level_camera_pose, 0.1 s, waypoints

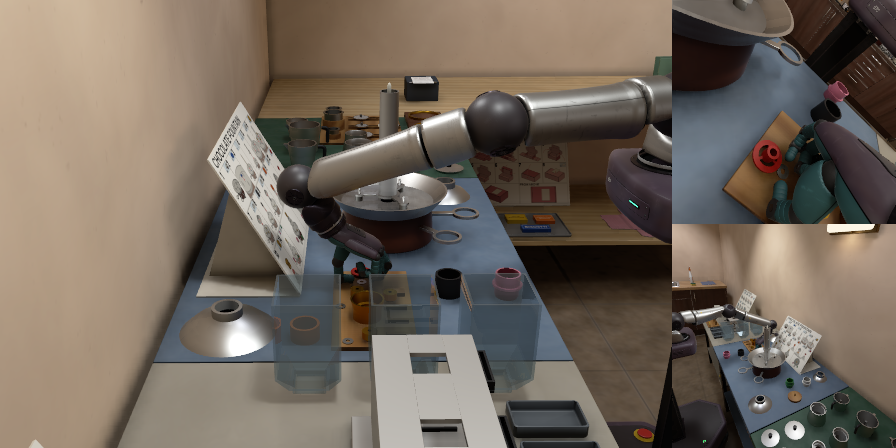R 42 638 1217, 0 100 0, 99 0 11, 15, tips 17 26 106, 17 67 108, 7 44 74, -10 40 66, -21 39 59. Base. Camera 642, 0 39 92, 100 1 0
R510660554500600500599500511015t500500500i500500500m500500500r500500500l500500500 B500500500

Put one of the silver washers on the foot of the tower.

R511660554500600500599500511013t500502500i500497500m500499499 B501501500
